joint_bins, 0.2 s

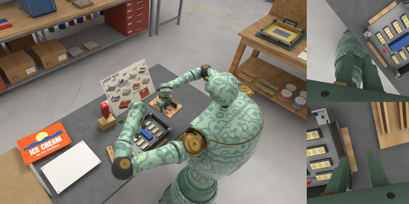R joints 86 20 -102 90 -125 90 44, 459 -62 116, 0 0 -100, 3 -100 0, 31. L joints 123 75 -106 134 141 -115 -44, 323 307 312, -1 0 -100, 64 -77 -1, 15. Torso joints 394. Base. Camera -185 758 1305, 46 -50 -73, -70 -71 5

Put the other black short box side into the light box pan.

131 145 127 121 135 123 102 72 128 128 128 128 128 128 128 35 128 128 128 128
